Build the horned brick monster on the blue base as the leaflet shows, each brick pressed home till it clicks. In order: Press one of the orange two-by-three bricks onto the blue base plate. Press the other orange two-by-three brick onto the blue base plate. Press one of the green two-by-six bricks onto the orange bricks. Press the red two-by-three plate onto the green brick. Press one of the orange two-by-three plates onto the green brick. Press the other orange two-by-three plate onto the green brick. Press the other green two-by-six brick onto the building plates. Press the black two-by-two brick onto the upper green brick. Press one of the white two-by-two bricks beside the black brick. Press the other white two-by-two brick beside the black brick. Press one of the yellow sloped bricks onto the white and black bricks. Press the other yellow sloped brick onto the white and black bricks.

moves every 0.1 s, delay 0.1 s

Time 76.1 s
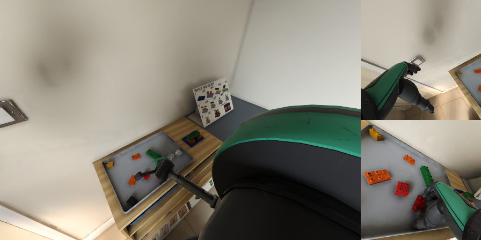C538 R478662340500600500471500596022t517522606i516575607m506543574r490541565l479539560e558609271 L404531302499600500570500428096t515512623i521394624m504394625r487393622l472396602e395538224 E455537

Rt500501500i501495499m500500499r500500499l500500499
Rt500504499i501492498m500500497r500500497l500500497
Rt500502500i501496499
Rt500503500i501496500m500500497r500500497l501500497
Rt500504500i500497500m500500497r500501497l501501498
Ri500496499m500500497l500501498
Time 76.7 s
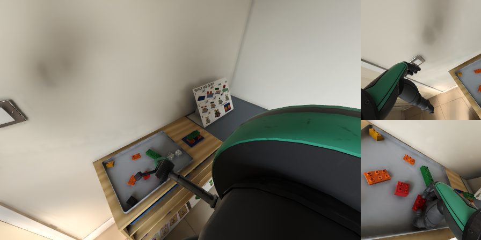C538 R478662340500600500471500596019t517523606i517571607m506543569r490541561l479539556e558609271 L404531302499600500570500428096t515512623i521394624m504394625r487393622l472396602e395538224 E455537

Rt500505499i500495499m500500497r500501498l500501498
Rt500506498i501493498m500500497r500501498l500501498
hold
R501500500t500508498i501492498m500501498r500501498l500501498
R501493500
R501483501t501507498i501493498m500501498r500501498l500501498
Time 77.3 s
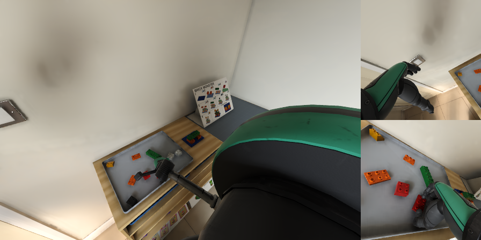C538 R478661340500600500471500596019t516523606i517570607m506544565r490542558l478541553e558609271 L404531302499600500570500428096t515512623i521394624m504394625r487393622l472396602e395538224 E455537

R504470506500497500500t501504499i501496499m500501498
R511463513500494500500t501503499m500500499
R520469524500493500500t500504499m500500501r499500500l500499501
R527481533500493500500i500497499
R530491538500493500500r500499501
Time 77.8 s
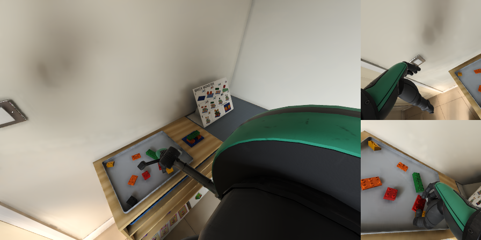C538 R485647348500600500463500593019t517523607i517570608m506545564r490543557l478541552e565605279 L404531302500600500570500428096t515512623i521394624m504394625r487393622l472396602e395538224 E455537

R531495539500493500500
R531497539500493500500i501495498l501500500
R531497539500493500500t501506499m500500499r500501499
R532498539500493500500t501506498i501494497l500501499
R532498539500492500500t501507497i501493497
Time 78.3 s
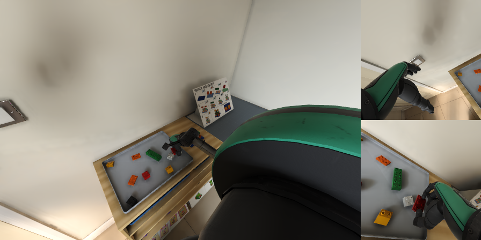C538 R502644369500600500451500587019t517523607i517570608m506545564r490543557l478541552e576597290 L404531302500600500570500428096t515512623i521394624m504394625r487393622l472396602e395538224 E455537

R531498539500492500500t501508497i501492497m500500499
R531498540500493500500
R531499539500493500500r500500499
R531500539501493500500
R531501539501493500500
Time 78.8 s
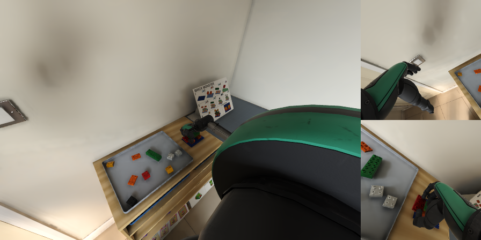C538 R519644390500600499439501579019t517523607i517570607m506545563r490543556l478542551e580587303 L404531302499600500570500428096t515512623i521394624m504394625r487393622l472396602e395538224 E455537

R530503537500493500500
R521508526500495500500
R510512513501497500500
R503510504
R501505500
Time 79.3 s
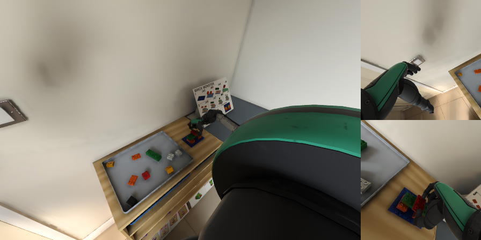C538 R530648403500600499432500573019t517523607i517570607m506545563r490543556l478542551e575585310 L404531302499600500570500428096t515512623i521394624m504394625r487393622l472396602e395538224 E455537

Rt500506498i501495498
R500501499t500503499i501497499
Rm500500501r500500501l501499501
Rm500500502
Rr500499501
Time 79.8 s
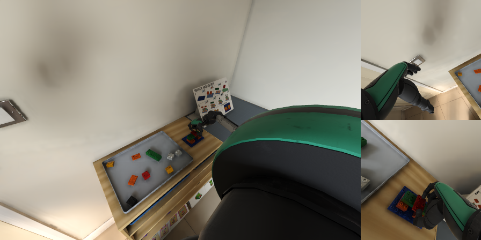C538 R530649403500600500432500573019t517523607i517570608m506545563r490543556l478541552e575585310 L404531302499600500570500428096t515512623i521394624m504394625r487393622l472396602e395538224 E455537

hold
hold
R499501499500501501500
R499503499
R500504499
R500503500
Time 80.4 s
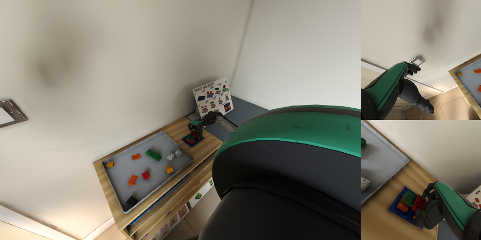C538 R530650403499600500432499574019t517523607i517570608m506545565r490542557l478541552e575586310 L404531302499600500570500428096t515512623i521394624m504394625r487393622l472396602e395538224 E455537

R499502499
R499501499
R501502499
hold
R501502500499500500500t500504499i500495499
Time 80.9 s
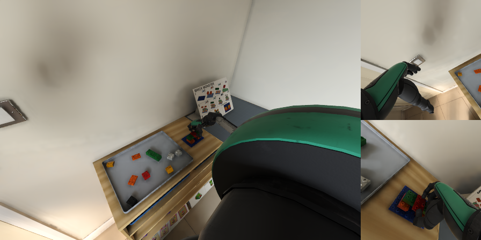C538 R530650403499600500433499574019t517523606i517571607m506545565r490542557l478541552e575586310 L404531302499600500570500428096t515512623i521394624m504394625r487393622l472396602e395538224 E455537

Rt500505499i500495498m500500499r500501500
R500503500t500506499i500494498r499501499l500501499
R500504500t501507498i501493498
R500506500498500499500t501508498i501493498m500500499
R500508501497500497500
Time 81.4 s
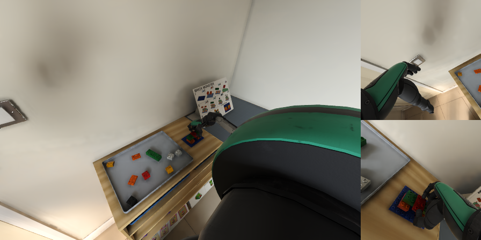C538 R529651403499600499433500574020t517523607i517570607m506545564r489543556l478542551e574586311 L404531302499600500570500428096t515512623i521394624m504394625r487393622l472396602e395538224 E455537

R499509501496500496500
R499510501497500497500
R499512500498500498500
R500501501500500500500
hold
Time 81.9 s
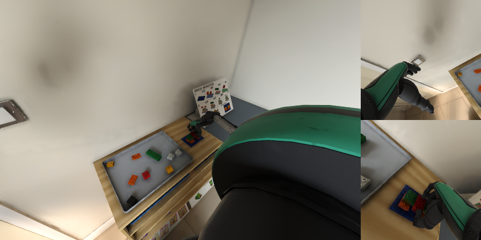C538 R529651404502600496432505574020t517522607i517570606m506545563r489543556l478542551e572585313 L404531302499600500570500428096t515512623i521394624m504394625r487393622l472396602e395538225 E455537

hold
hold
hold
hold
Rt500507497
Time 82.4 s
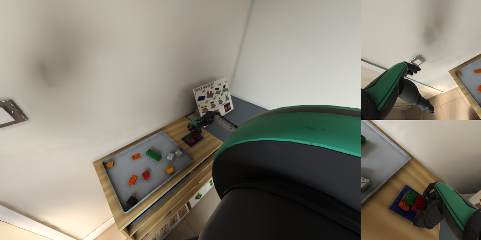C538 R529651404502600496433504574020t517522607i517570606m506545563r489543556l478542551e572585312 L404531302499600500570500428096t515512623i521394624m504394625r487393622l472396602e395538224 E455537

Rt500503499i500497499
Rt500499500i500501500
hold
Rt500498500i500502500
Rt500497500i500503500
hold
Ri499502501
hold
R500500500t499499501i499502502
R500499500
